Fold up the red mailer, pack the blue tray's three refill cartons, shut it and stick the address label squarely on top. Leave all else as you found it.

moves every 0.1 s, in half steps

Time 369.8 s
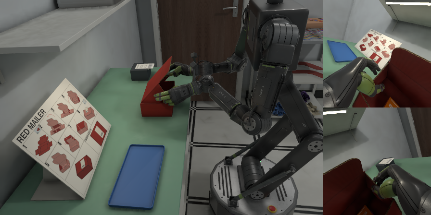C532 R492644565409537481473483595000t519538624i526553626m507550624r490543556l478542551e597647599 L485643510417538540549518585041t516481625i524422625m508427625r490459561l478460555e578647450

L518500493502506509500i499501501r500501505l500500503
L532502488503512516500r500500502l500500502
L539502488506514519500i500501500r500500502
L535498483504518515500i500501500l501500501
L516486463495526497500e502462409
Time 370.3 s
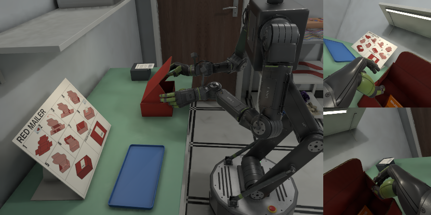C532 R492644565409537481473483595000t518539624i525554627m506550624r490543556l478542551e597647599 L492643507418527550555522580045t515483625i524423626m507423625r490460566l478460558e585645440

Rt494526488i493479491 L496470443482532479500l500500501e472432380
L490460445473536471500l500501501e452414381
L492460462467536470500e440406401
L496464483461532473500
Rm500497499 L496468495457526474500
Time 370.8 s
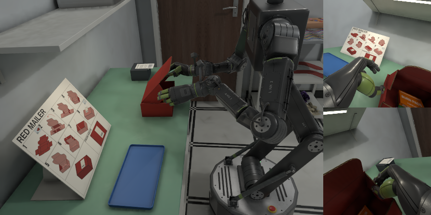C532 R492643565409537481473483595000t518538624i525553627m506549624r490543556l478542551e597647599 L492635496445558560582523553044t515483625i523424626m507423625r490460566l479461559e572624413

L498472507454522476500
L499476511449520480500
L502476512446518486500
Rt493527487m500498499 L502474512445516491500
L504466515447516503500e435482537
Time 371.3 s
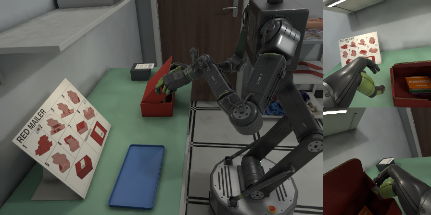C532 R492643565409537481473483595000t518538624i525553627m506549624r490543556l478542551e597647599 L492631497464586537592527528044t515483625i523424626m507423625r490460566l479461559e554616417

L507460518451516513500e443480535
L511450522457520526500
L510442528465524533500
L509448523475522532500
L507460518484516527500
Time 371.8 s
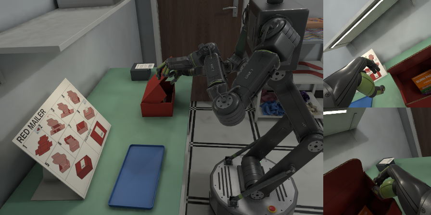C532 R492643565409537481473483595000t518538624i525553627m506550624r490543556l478542551e597647599 L494617502448585508585552495044t515483625i523424626m507423625r490460566l479461559e543612423

L506478510492510515500
hold
Rt492527487i493479490m500499500
hold
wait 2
L508500528501496502500t500494500i500506500m500505500
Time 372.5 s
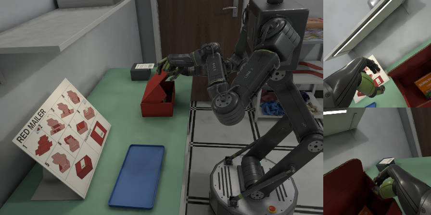C532 R492643565409537481473483595000t517538624i525553627m506550625r490543556l478542551e597647599 L494614503443582507581557489044t515483625i523424626m507423625r490460566l479461559e543611423

L514502556501494502500e466526574
L514502572t500495500i500506500m500505500e460524586
L510500570499498498500t500495500i500506500m500505500
L507500567t500495500i500506500m500505500
L507500567499500498500t500495500i500506500m500505500
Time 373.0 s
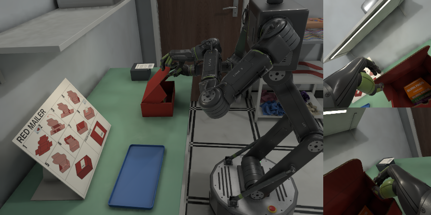C532 R492643565409537480473483595000t517538624i525553627m506550625r490543556l478542551e597647599 L496615518443582505582557492029t515476625i524433626m507431625r490460566l479461559e535617444

L507500567t500495500i500506500m500505500
L506500566t500495500i500506500m500505500e484502568
Rt492527487m500498499 L504500554t500495500i500506500m500505500e488498554
L505498540t500495500i500506500m500505500e492498541
L505498522t499495500i500506500m500505500
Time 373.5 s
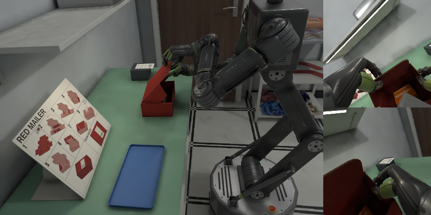C532 R492643565409537480473483595000t517538624i525553626m506550625r490543556l478542551e597647599 L498616535444582505582557492011t516467625i524443626m507439625r490460566l479461559e531618460

L502498506t499494500i500507500m500505500
Lt500494500m500506500
Lt500499500m500506500
Lt500496499i499504499m500501500
Lt501485495i498509497m499504497r500500498l500500499
Lt503473489i496514494m499509494r500500497l501500497
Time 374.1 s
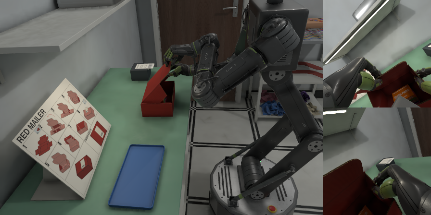C532 R492643565409537480473483595000t517538624i525553626m506550625r490543556l478542551e597647599 L498616536444582505582557492001t515463625i524448626m507447625r490460566l479461559e531618461

Lt504466483i494518492m499513492r500500497
Rt491527487i493478490 Lr500500497l501499497
Li493519492r500500497
Rt497520492i495483493m500499500 Lm499511494r500500497l500500498
R503508500t497507498i498494498 Lt503467483r500500497l500500498
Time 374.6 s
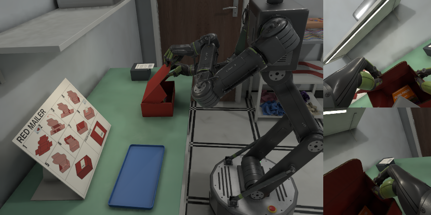C532 R492644565409537481473483595000t517537624i526553626m506550625r490543556l478542551e597647599 L498616536443582505582557492000t516462625i526450626m505449623r490460561l479460555e531618461

R502504499503498497500t500499500i499501500m500501500
R500502500t499498499i498504500m500504500 Lt504466483r500499497l500499498
R500500500502498499500t499496499i500506500m500506500e495496510
R501498502500500500500t498484499i500517498m500518500r500498504l500499504
R503496500t498484500i499512499m500517501l500499503 Lr500499499l500499499
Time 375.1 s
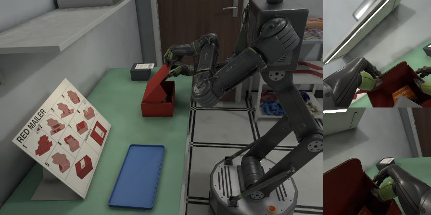C532 R492644565409538480472483595015t517530624i525561626m507558625r490543557l478541552e597647600 L498616536443582505582557492000t515462625i525450626m502450623r490459557l479460552e531618461

R502494499t498492500i499510499r500498507l501498505
R504494499500498503500t499500500i499503500r500500504l500500503
R518496503501492510500t500503500r500500504l500500503 Lt503466483i493519491r499499499l500499499
R534500503500486516500l500500502
R542502503501484520500r500500502
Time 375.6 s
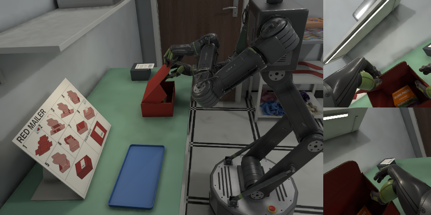C532 R495643565408532475469481593032t515523624i524570625m507570626r490541564l478540557e601646604 L498616536443582505582557492000t514462625i523450626m502450623r490458556l478458551e531618461

R541500508501482517500r500500502l501500501
R528486526509474495500l501500501e521458587
R516470547516466473500r500499501e499430619
R504462551523464465500l500499501e481410626
R499464543524462464500e471398614
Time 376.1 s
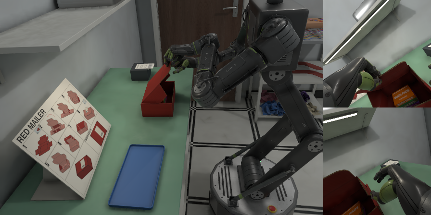C532 R502640572418540459448478582032t515523624i524570625m507570626r490540566l479540559e605632628 L498616536443582505582557492000t514462625i523450626m502450624r490458556l478458551e531618461

R489468530526462465500e460394595
R478472521524462466500e451398573 Lt503466483m503512493r500499500
R467476517526462465500
R459478514524462464500
R450478509526464465500 Lm502511494
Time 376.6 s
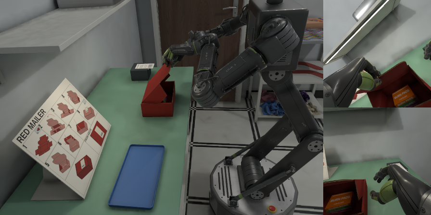C532 R496634579457574449415485550032t515523624i524570625m507570626r490540566l478539559e592607646 L498616536443582505582557492000t514462625i523450626m503450624r490457556l478458551e531618461

R441478505527462467500
R435482498528460471500
R430486491529458475500
R427492473530454483500
R424498454529452491500
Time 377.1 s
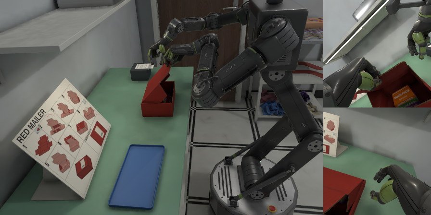C532 R479631579495592462401500513032t515523624i524570625m507570626r490540566l478539559e567597639 L498616536443582505582557492000t513462625i523450626m502450624r490457556l478458551e531618461

R423508434526452499500
R423514418525450505500 Lt502466483i495520490m503512493
R430520408524456506500
R437524401521462506500
R448528395518470503500 Li494521490m502511494
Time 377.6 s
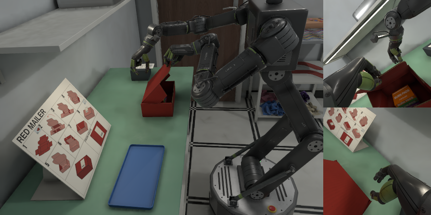C532 R459636559506598483404501471032t515523624i524570625m507570626r490540566l478539559e544595615 L498616536443582505582557492000t514461625i524450626m503450624r490457556l478458551e531618462

R458536394515478503500e447492385
R468554404513486502500e462498390
R479570423507490502500
R495574454504494502500
R505566485
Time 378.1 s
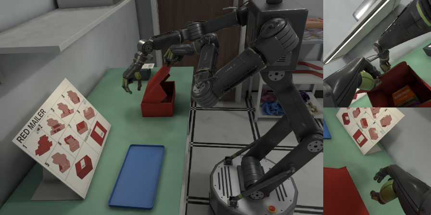C532 R451649538507599493409504458032t515523624i524570625m507570626r490540566l478539559e535596589 L498616536443582505582557492000t514462625i524450626m503450624r490457556l478458551e531618462

R511544501
R513522502
R513512500
R514508498
R516506500 Li493521489
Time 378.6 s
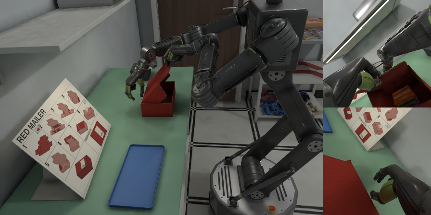C532 R454658537507600494409503458032t515523624i524570625m507570626r490540566l478539559e537600590 L498616536443582505582557492000t514462625i524450626m503450624r490457556l478458551e531618462

R516502500
R513500500
Rt501497501
Lt501466483i492522489
Rt501495501
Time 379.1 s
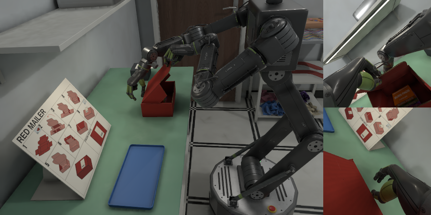C532 R455659537507600494409504458028t514527624i524570625m507570626r490540566l478539559e537601592 L498616536443582505582557492000t514462625i524450626m503450624r490457556l478458551e531618462

Rt502494501 L500500500500500503500
Rt502494501 L502502499502500514500
Rt502493501 L504504499502500527500
L506504498501500536500
L503504497503500537500i492523488
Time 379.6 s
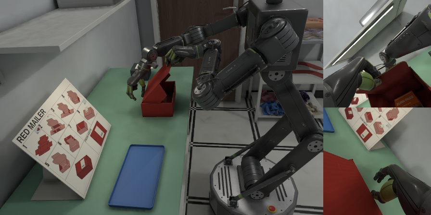C532 R455659537507600494409504458030t514525624i524570625m507570626r490540566l478539559e537601592 L498615536430571506571570494000t513462625i524450626m503450624r490457556l478458551e532620459

Rt503493501 L503506497503502537500
L503508497503502537500e523522481
L506510498501500538500
L506512498502500540500
Rt502494500 L506514498502500540500
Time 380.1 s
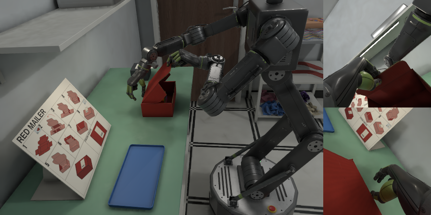C532 R455659537507600494409504458032t515523625i524570625m507570626r490540566l478539559e537601591 L499616535411544508544590496000t513462625i524450626m503449624r490457556l478458551e537624456

L507516499501500538500
L507516499501502538500
L507516499502502540500
R504500499 L507518499502500540500e520520502
Rt503495500 L507522499503500537500e522522505
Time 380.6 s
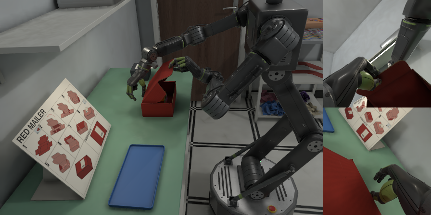C532 R455659537507600494409504458033t515522624i524570625m507570626r490540566l478539559e537601591 L500619535401511509511599499000t513462625i524450626m503449624r490457556l478458551e540628455

L508526501502502530500e522522505
L507528499501502520500m502512493e524522503
L504530499499500511500e520518504
Rt502496500 L500532500498500507500i493524487m501510494
L496532501498500504500m498504498
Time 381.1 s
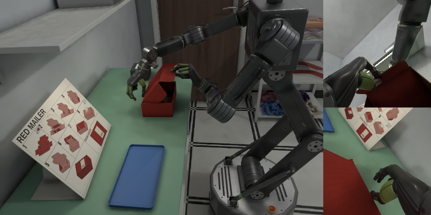C532 R455659537507600494409504458032t516523624i524570625m507570626r490540566l478539559e537601591 L502626535401495509495600501000t513461624i524450626m508449624r490457556l478458551e546633457

Rt501495501 L493532501498500504500m498503499
L494522500
Lt502467483i494524487m499507496
L497504500
hold
L497504500t501474489i496517492m499506498
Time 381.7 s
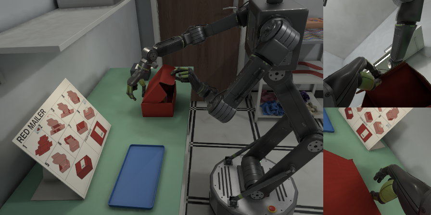C532 R455659537507600494409504458033t515522625i524570625m507570626r490540566l478539559e537601591 L502629535401492510492600502000t513461624i523449626m507448624r490457556l478458551e547634458

Rt501496500 L497508500t500491497i499507497m499502499
L499512498497500497500t500501500i500499500m500499500
L500514497t500503500i500498500m500497500
Rt501497501 L500514497499500496500t500505500i500497500m501496500
L500514497499500496500t501516500i500482500m501484500r500502503l500502503
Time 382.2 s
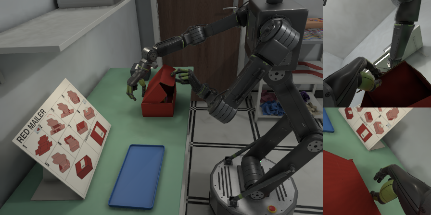C532 R455659537507600494409504458033t515522624i524570625m507570626r490540566l478539559e537601591 L502632535401493510493600501006t513464624i524442627m508443625r490457556l478458551e548635458

Rt501497500 L502514499t501517500i500478497m499483499r500502507l501503505
Rt501498500 L502514499499502496500t501512500i499481496m498480499r500500505l500501503
L500512500499502496500i498489496m498487499r500500502l501501505
L499512498499502496500i499499499m497493499r500500502
L500512500499502493500i500504501m498499500l501501504
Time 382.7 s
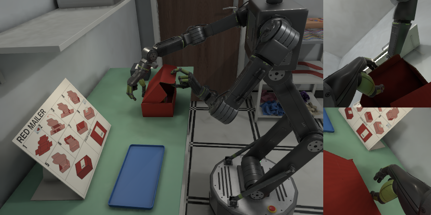C532 R455659537507600494409504458033t515522625i524570625m507570626r490540566l478539559e537601591 L502636535401497512497600500049t514480625i523416623m506416624r490459562l479461558e549635458

Rt500498500 L500510500499500493500i500508501m499503500r500500502
L499508498498500491500i500510501m500505501r500500502
Rt501499500 L497510500498500491500i500510501m500506501
L497510500499498490500i500510501m500506501
Li500510500m500506500r500501501
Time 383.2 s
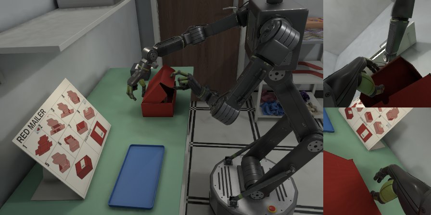C532 R455659537507600494409504458032t515523624i524570625m507570626r490540566l478539559e537601591 L501639535401503512503600499045t514481625i524421625m505420625r490459565l479461560e550636457

Li499509500m501505500
Li499508499m501504500
hold
hold
hold
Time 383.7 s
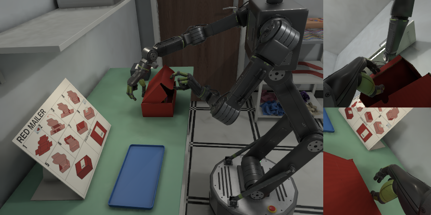C532 R456659537507600494409504458032t515523624i524570625m507570626r490540566l478539559e537601591 L501639535401505511505600500039t514480625i524427626m506425625r490460566l479461560e550636457

Lm500490500
Lm501486502
Lm501486502
Lm501486501
Lm501486500
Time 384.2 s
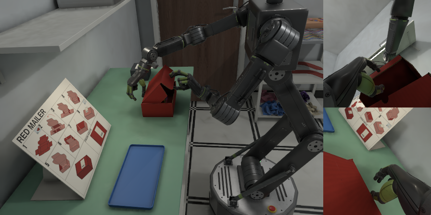C532 R456659537507600494409504458032t515523624i524570625m507570626r490540566l478539559e537601591 L501639535401505511505600500049t514480625i523427626m507406627r490460566l479461560e550636457

Lm501486499
Lm500486498
Lm500486497
Lm500486496
Lm500489497
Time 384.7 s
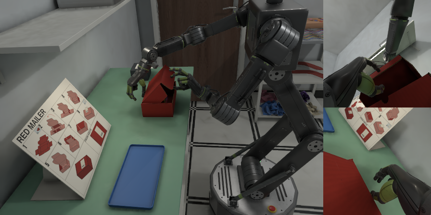C532 R456659537507600494409504458032t515523624i524570625m507570626r490540566l478539559e537601591 L501639535401505511505600500061t514481625i523427626m508382624r490460566l479461560e550636457

Lm500493498
hold
L499500498500500497500
L499502498497500484500
L500504500497500471500
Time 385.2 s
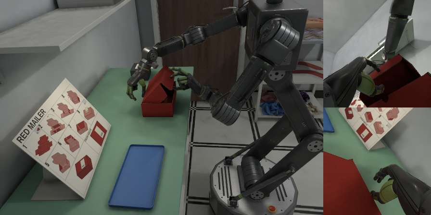C532 R456659537507600494409504458032t515523624i524570625m507570626r490540566l478539559e537601591 L501640535401510511510600499063t514481625i523427626m508378622r490460566l479461560e550636456

L500504500496500464500e497496484
L499504498495498463500
L497502500495498463500
L497502500496500464500
L496502498496500464500
